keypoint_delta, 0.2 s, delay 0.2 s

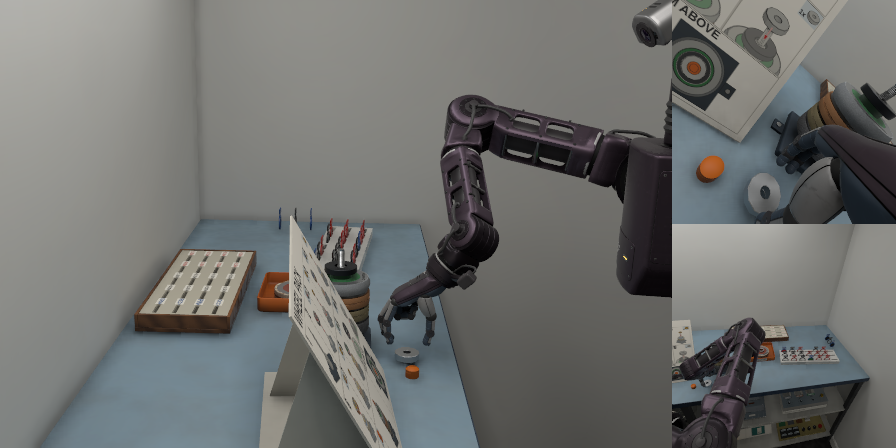R 131 550 1306, 0 100 0, -99 0 16, 47, tips 13 10 105, 20 69 106, 6 70 105, -8 34 55, -18 33 50. Base. Camera 1492, 0 26 96, 100 -2 0

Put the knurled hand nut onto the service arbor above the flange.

R499524500494500501506500499t500505500i500496500m500495500r500500500l500500500 B500500500
